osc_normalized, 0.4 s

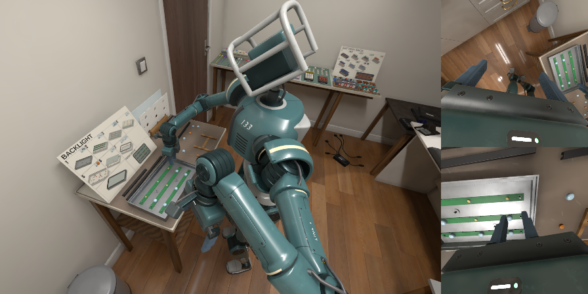R 412 -190 76, 1 0 -100, -35 -94 0, 30. L 303 330 385, 22 9 -97, 38 -92 0, 110. Base. Camera 297 562 884, -13 -71 -69, -99 13 5

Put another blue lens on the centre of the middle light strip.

[-0.248, -0.611, -0.031, 0.002, 0.000, 0.123, 0.45, 0.000, 0.000, 0.000, 0.000, 0.000, 0.000, -1.00, 0.000, 0.000, 0.000]
